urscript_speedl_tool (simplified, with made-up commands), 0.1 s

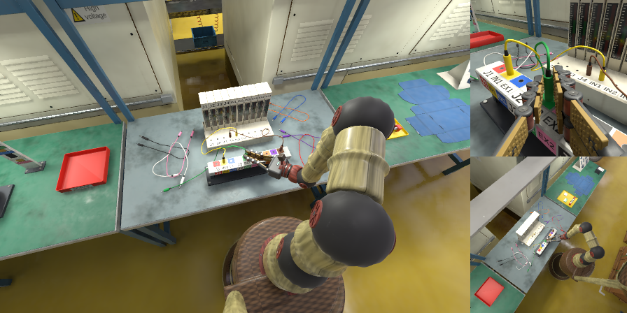R 62 777 475, -84 18 51, 51 -1 86, 12. Base. Camera 924, 0 86 52, 100 0 0

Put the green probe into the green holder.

speedl(in_tool([0.008, -0.007, -0.017, 0.00, 0.00, 0.00]), a=5)
rq_move(210)
set_base([0.000, 0.000, 0.00])
